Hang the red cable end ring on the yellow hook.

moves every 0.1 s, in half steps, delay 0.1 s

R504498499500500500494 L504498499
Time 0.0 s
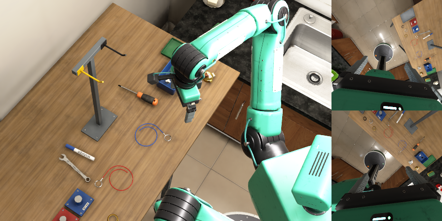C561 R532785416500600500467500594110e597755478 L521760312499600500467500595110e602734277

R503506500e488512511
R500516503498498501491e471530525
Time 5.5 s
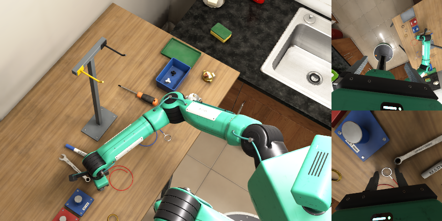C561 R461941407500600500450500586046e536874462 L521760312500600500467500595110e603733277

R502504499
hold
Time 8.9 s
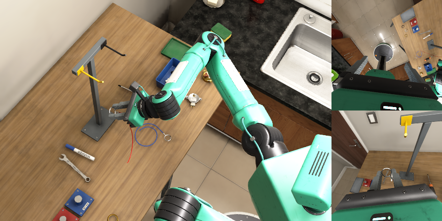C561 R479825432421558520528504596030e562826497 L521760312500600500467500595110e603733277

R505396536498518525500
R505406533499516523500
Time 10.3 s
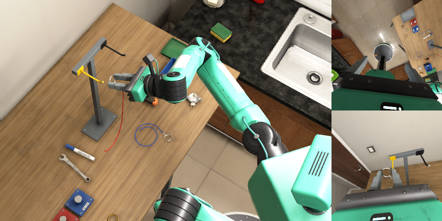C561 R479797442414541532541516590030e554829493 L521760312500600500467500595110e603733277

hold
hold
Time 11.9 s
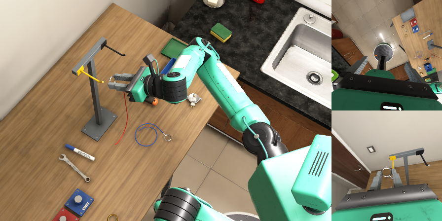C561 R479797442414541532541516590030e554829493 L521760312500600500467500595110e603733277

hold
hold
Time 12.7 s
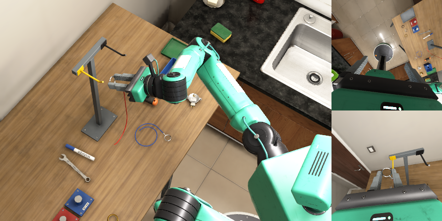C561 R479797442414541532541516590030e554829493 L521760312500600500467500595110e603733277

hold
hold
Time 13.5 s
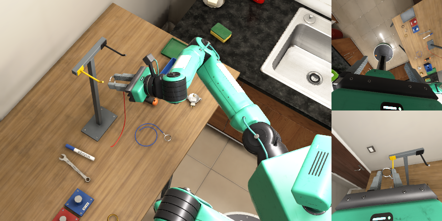C561 R479797442414541532541516590030e554829493 L521760312500600500467500595110e603733277

hold
hold
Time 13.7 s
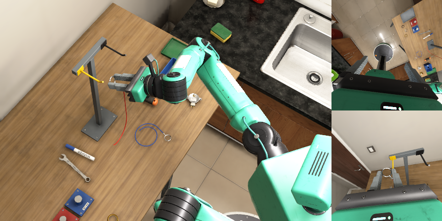C561 R479797442414541532541516590030e554829493 L521760312500600500467500595110e603733277

hold
hold
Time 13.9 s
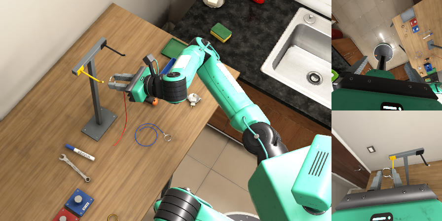C561 R479797442414541532541516590030e554829493 L521760312500600500467500595110e603733277

hold
hold
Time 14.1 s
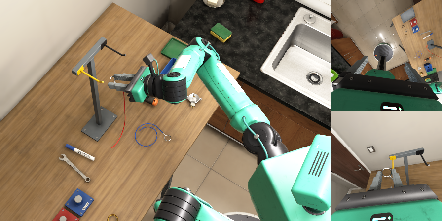C561 R479797442414541532541516590030e554829493 L521760312500600500467500595110e603733277

hold
hold
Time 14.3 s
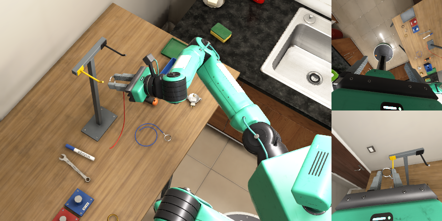C561 R479797442414541532541516590030e554829493 L521760312500600500467500595110e603733277

hold
hold
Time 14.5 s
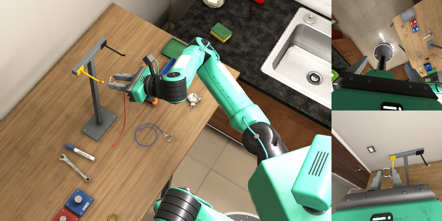C561 R479797442414541532541516590030e554829493 L521760312500600500467500595110e603733277

hold
hold
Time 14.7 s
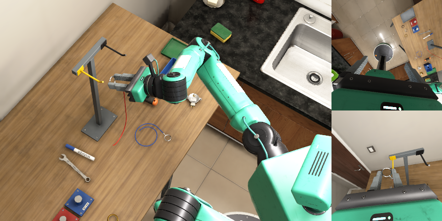C561 R479797442414541532541516590030e554829493 L521760312500600500467500595110e603733277

hold
hold
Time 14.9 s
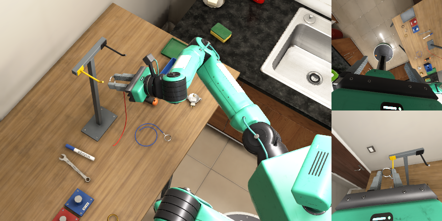C561 R479797442414541532541516590030e554829493 L521760312500600500467500595110e603733277

hold
hold
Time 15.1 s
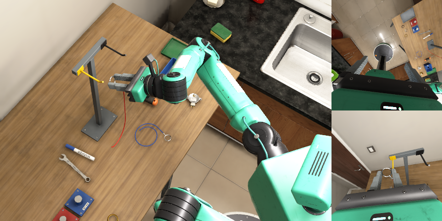C561 R479797442414541532541516590030e554829493 L521760312500600500467500595110e603733277

hold
R498504501501502502500
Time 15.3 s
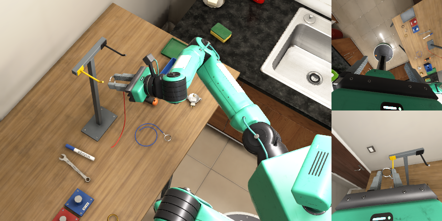C561 R479797442414541532541516590030e554829493 L521760312500600500467500595110e603733277

R492512507
R485522513500506500500
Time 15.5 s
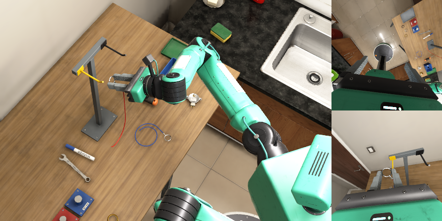C561 R478798442415540533542515589030e556829494 L521760312500600500467500595110e603733277

R482530519500508500500
R479534518500508500500
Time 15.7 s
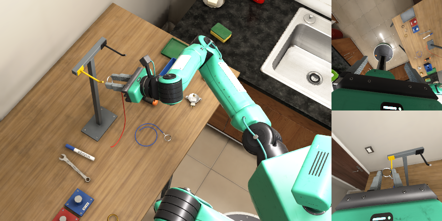C561 R476801444416540535544516588030e557828494 L521760312500600500467500595110e603733277

R479534518500508500500
R480530517
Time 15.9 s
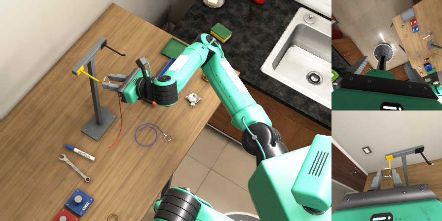C561 R474805446417540538547515587030e559827496 L521760312500600500467500595110e603733277

R481526514500502500500
R484520512500502500500
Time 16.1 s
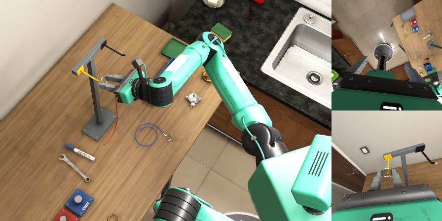C561 R470809449417540539548516586030e562825497 L521760312500600500467500595110e603733277

R485516510
R484512512
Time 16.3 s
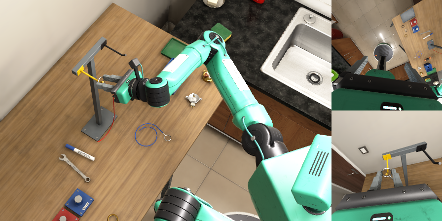C561 R469811450418540540549515586030e563825497 L521760312500600500467500595110e603733277

R482510513
R482504513
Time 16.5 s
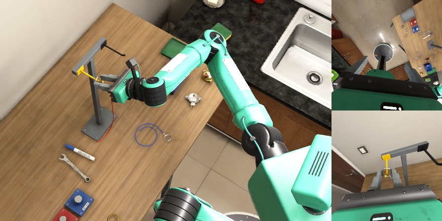C561 R466812451418540540549515586030e564824498 L521760312500600500467500595110e603733277

R482500513
R484502512
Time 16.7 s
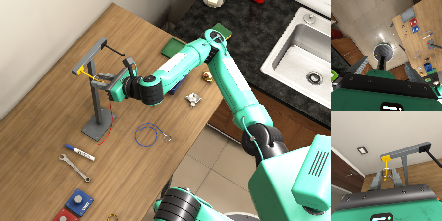C561 R463813453418540540549515586030e564824498 L521760312500600500467500595110e603733277

R487506509
R491504505
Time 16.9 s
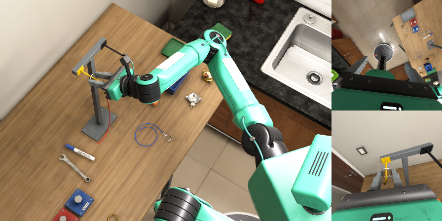C561 R461814454418540540549515586030e564824498 L521760312500600500467500595110e603733277

R497502503
hold
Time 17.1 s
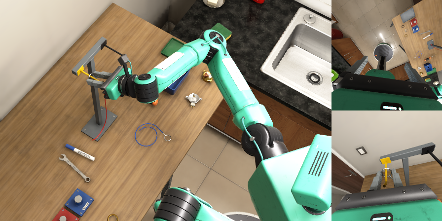C561 R461814455418540540549515586030e564824498 L521760312500600500467500595110e603733277

hold
hold
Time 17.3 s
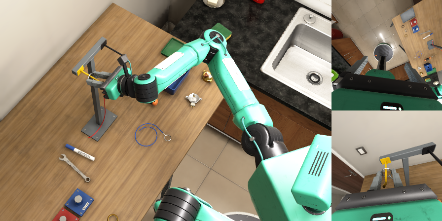C561 R461814455418540540549515586030e564824498 L521760312500600500467500595110e603733277

hold
hold
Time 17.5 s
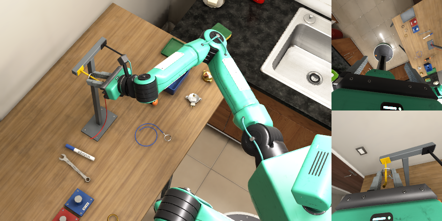C561 R461814455418540540549515586030e564824498 L521760312500600500467500595110e603733277

hold
R504496499
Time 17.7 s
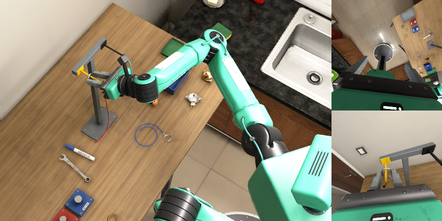C561 R461814455418540540549515586030e564824498 L521760312500600500467500595110e603733277

hold
hold
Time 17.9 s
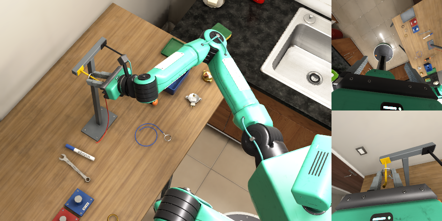C561 R461814455418540540549515586030e564824498 L521760312500600500467500595110e603733277

hold
hold
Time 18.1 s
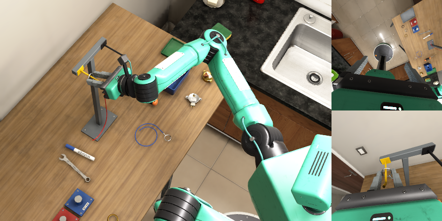C561 R461814455418540540549515586030e564824498 L521760312500600500467500595110e603733277

hold
hold
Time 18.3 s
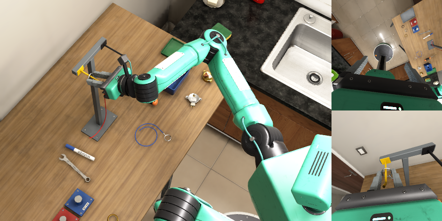C561 R461814455418540540549515586030e564824498 L521760312500600500467500595110e603733277

hold
hold
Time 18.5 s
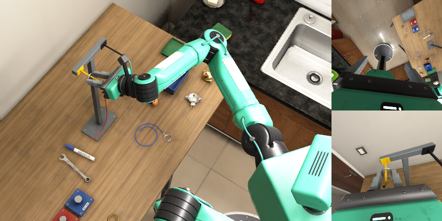C561 R461814455418540540549515586030e564824498 L521760312500600500467500595110e603733277

hold
hold
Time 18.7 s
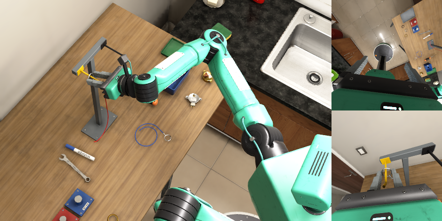C561 R461814455418540540549515586030e564824498 L521760312500600500467500595110e603733277

hold
hold
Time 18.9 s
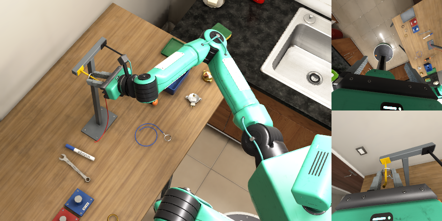C561 R461814455418540540549515586030e564824498 L521760312500600500467500595110e603733277

hold
hold
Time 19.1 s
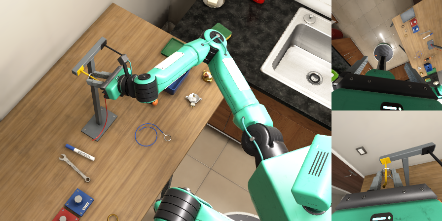C561 R461814455418540540549515586030e564824498 L521760312500600500467500595110e603733277

hold
hold
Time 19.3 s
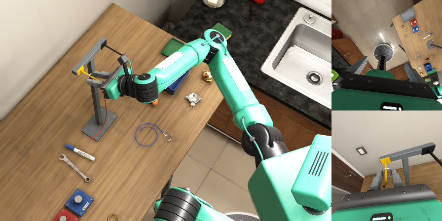C561 R461814455418540540549515586030e564824498 L521760312500600500467500595110e603733277

hold
hold
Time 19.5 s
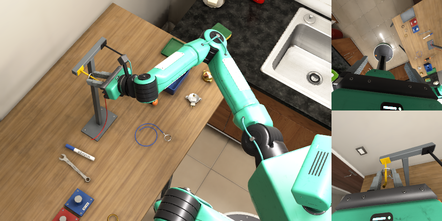C561 R461814455418540540549515586030e564824498 L521760312500600500467500595110e603733277

hold
hold
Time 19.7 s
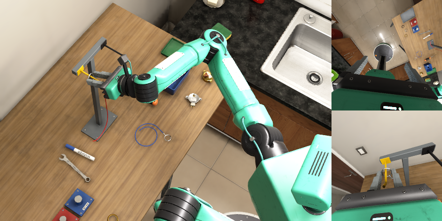C561 R461814455418540540549515586030e564824498 L521760312500600500467500595110e603733277

R504496499500500500526
hold
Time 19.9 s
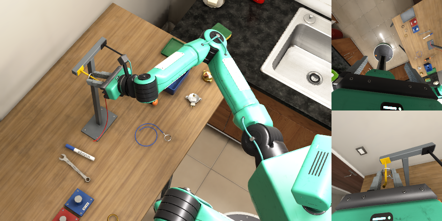C561 R461814455418540540549515586033e564824498 L521760312500600500467500595110e603733277

hold
hold
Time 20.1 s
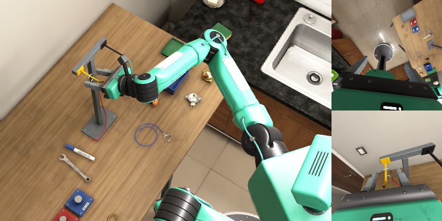C561 R461814455418541540549515586056e564824498 L521760312500600500467500595110e603733277

hold
R510496494
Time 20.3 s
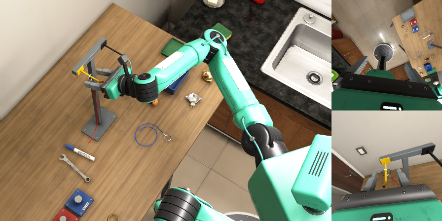C561 R461814455418541540549515586056e564824498 L521760312500600500467500595110e603733277

R521494487
R538488480
